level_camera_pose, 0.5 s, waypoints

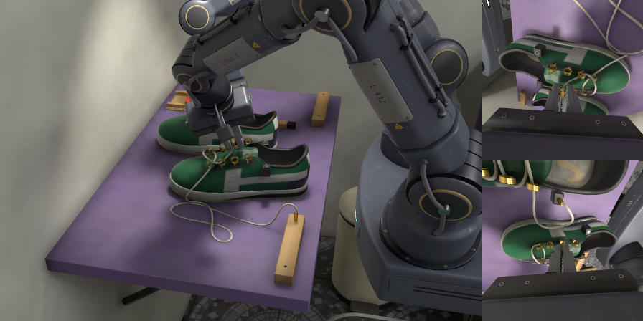R -20 534 946, 28 90 -32, 96 -28 7, 2. L -16 535 908, 23 88 42, -96 28 -6, 12. Base. Camera 645, 0 54 84, 100 0 0
R495633487528590468596472507002 L496634477523588542404528494012 B500500500

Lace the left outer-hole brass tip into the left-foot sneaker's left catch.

R495634487529590468596472507013 L496634477523588542404528494000
